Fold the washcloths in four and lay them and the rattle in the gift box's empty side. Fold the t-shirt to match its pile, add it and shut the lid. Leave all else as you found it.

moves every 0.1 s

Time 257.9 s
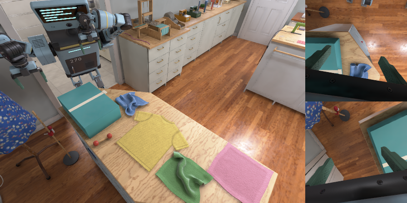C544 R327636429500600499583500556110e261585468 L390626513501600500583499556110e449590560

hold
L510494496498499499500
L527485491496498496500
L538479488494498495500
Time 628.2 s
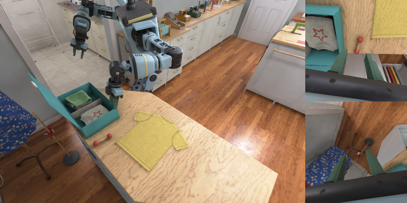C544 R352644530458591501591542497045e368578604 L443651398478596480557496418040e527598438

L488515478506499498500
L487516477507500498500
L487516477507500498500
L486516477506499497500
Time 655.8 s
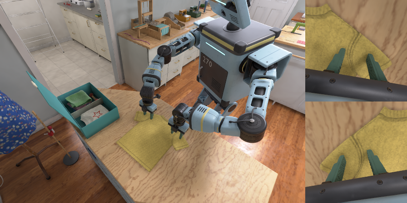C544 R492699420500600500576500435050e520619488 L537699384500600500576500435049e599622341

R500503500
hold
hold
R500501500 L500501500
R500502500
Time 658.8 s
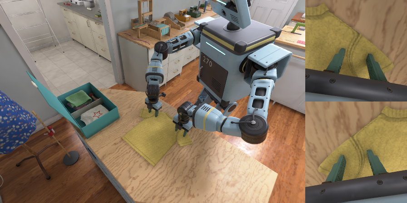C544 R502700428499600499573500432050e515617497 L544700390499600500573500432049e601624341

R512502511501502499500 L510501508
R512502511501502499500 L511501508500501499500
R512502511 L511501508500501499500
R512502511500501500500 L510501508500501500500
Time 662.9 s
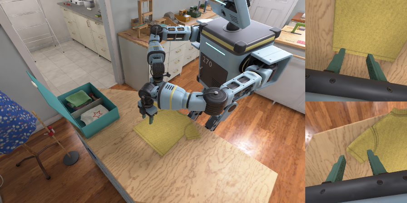C544 R508677452500600500570500428050e507599525 L490674394498600498569500428049e565612371

R495494505 L472502507
R496496504 L481502505
R498498502 L490501502
hold
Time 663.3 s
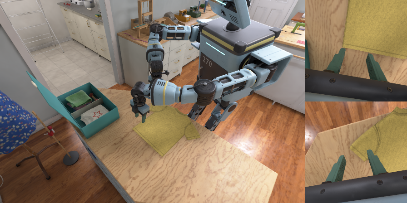C544 R506675454500600500570500428050e507598527 L481674397497600497569500428049e559612384

hold
hold
hold
R501500499 L501500499 B501499500
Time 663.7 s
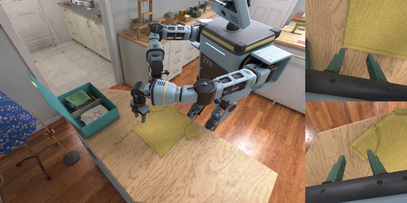C544 R507675454500600500570500428050e507598527 L481674397496600497569500428049e559612384

R504500497 L503500497 B502496500
R505500495 L505501495 B503493500
R506500494 L507501494 B504491500
R508500493 L508500493 B505490499
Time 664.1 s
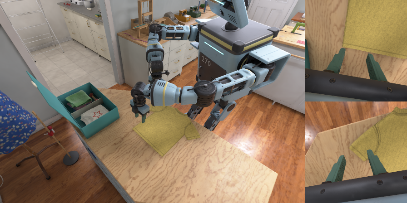C544 R507674454500600500570500428050e505598527 L481674397496600497569500428049e559613381

R510500491 L510500491e508496484 B505489499
R510500490 L511500490 B506488500
R510500491 L511499490 B506487500
R511501491 L510502491 B506487499
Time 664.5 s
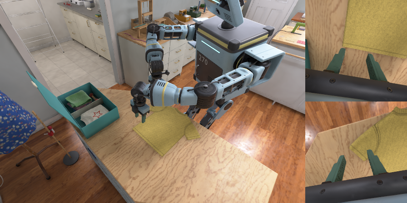C544 R507674454500600500570500428050e501598527 L481674397496600497569500428049e558612378

R510500492 L509501492 B506488499
R509500492 L509499492 B505490500
R508500493 L508500493500499500500 B504491500
R506500495 L506500495 B503493500
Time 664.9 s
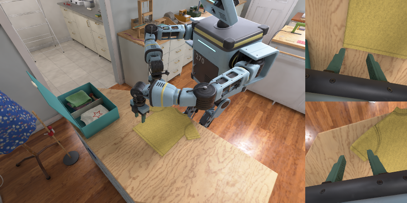C544 R507675454500600500569500428050e498599527 L481674397496600497569500428049e557612376

R503500497 L504500497 B502496500
R501500498
hold
hold
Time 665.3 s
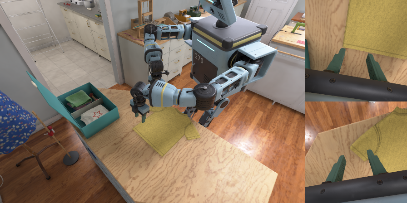C544 R507675454500600500569500428050e497599527 L481674397496600497570500428049e557612376

hold
R500500501
hold
hold
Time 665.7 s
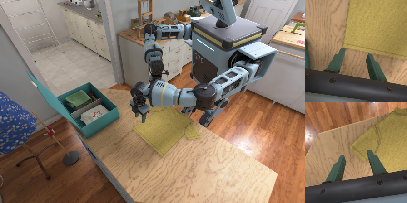C544 R507675454500600500569500428050e497599527 L481674397496600497570500428049e557612376

R500505498500500500494 L499505500500500500497
R499511496 L498511501
R498517495 L496518502501500499497
R498520493 L495521501501500498497
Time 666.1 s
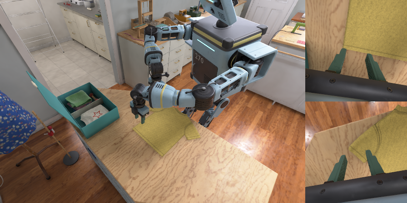C544 R506679452500600500569500428044e497602525 L480679397497600497570500428046e556614378

R498523492 L495523502501500498496
R498523492 L495523502501500499500
R498523493 L495523502501500499500
R498523493500500501497 L495523502501500499500
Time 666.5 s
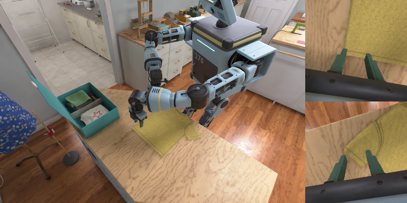C544 R505689449500600500569500428044e499609521 L478689398500600499570500428042e553620385

R498523495500500501497e504511491 L496523501
R499523497e503511493 L498523500
R500519499e503510496 L500519500
R501513500 L500514500
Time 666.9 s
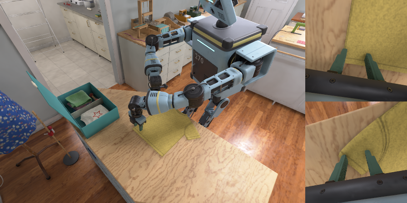C544 R505698448500600500569500428041e500614518 L477698399500600500570500428042e552625392

R499506500 L500505499
hold
L500501500
R500501500
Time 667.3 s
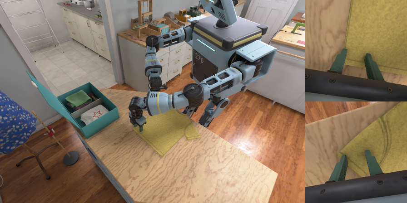C544 R504700447499600500569500428041e501615517 L477700398500600500570500428042e552625393

hold
hold
L500502500
R500502500
hold
R500502500
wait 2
R500502500500500499497 L500503500501500500497
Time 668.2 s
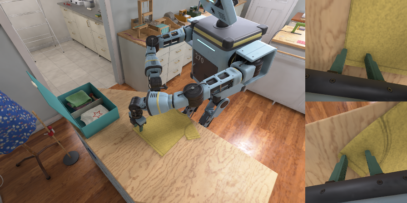C544 R504700447499600500569500428040e501615517 L477700398500600500570500428042e552625393

R500502500500500499496
L500502500500500500497
R499502500500500500497
L499503500500500500497
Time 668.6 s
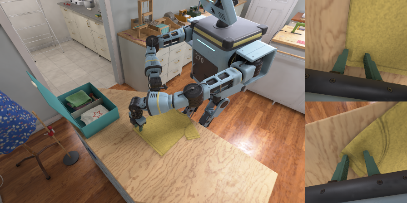C544 R505700447500600500570500428034e501615517 L477700398500600500570500428033e552626393

R500502500500500500497
L500502500500500500497
R500502500500500500497
L500503500500500500497
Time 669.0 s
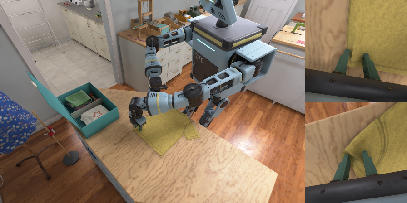C544 R505700447500600500570500428029e501615517 L477700399500600500570500428027e552625393

R499502501500500500497
L500502500500500500497
R499502501500500499497
L500503500501500499497
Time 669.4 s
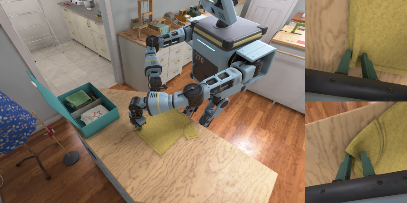C544 R504700447500600500570500428023e500615518 L477700398500600500570500428022e552626393

R500502500500501500497
L500502500500500500497
R500502500500500500497
L500503500500500500497
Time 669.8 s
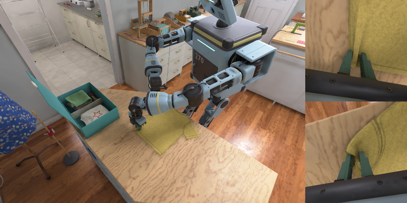C544 R504700447500600500569500428017e500615518 L477700399500600500569500428016e551625394

R500502501500500500497
L500502500500500500497
R500502500501500499497
L500503500500500500497
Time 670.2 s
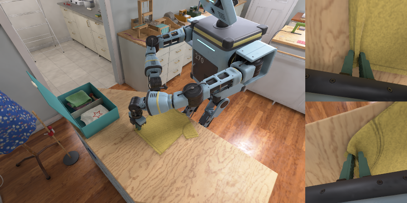C544 R505700447500600500569500428012e501615517 L477700399500600500569500428014e551625394

R500502500500500500497
L500503500500500500497
R499502501500500500497
hold
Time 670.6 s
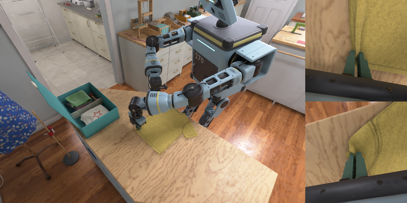C544 R505700447500600500570500428004e501615517 L477700399500600500569500428007e551625394

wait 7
R500502501500500500497 L500503499501500500497
hold
hold
R500502500501500499504
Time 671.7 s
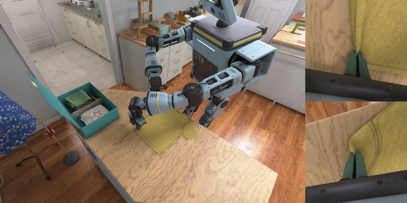C544 R505700447499600500570500428003e500615518 L477700399500600500569500428003e551626394

hold
R499502500500501500500 L501503500500500500497
hold
R500502501500500500500
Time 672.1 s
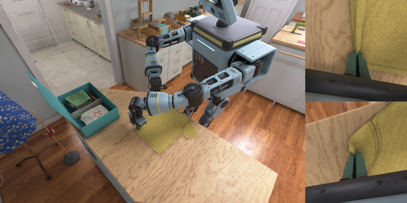C544 R505700447500600500569500428003e501615518 L477700399500600500569500428003e552626393

L500503499500500500504
hold
hold
hold
R500499499 L501501499
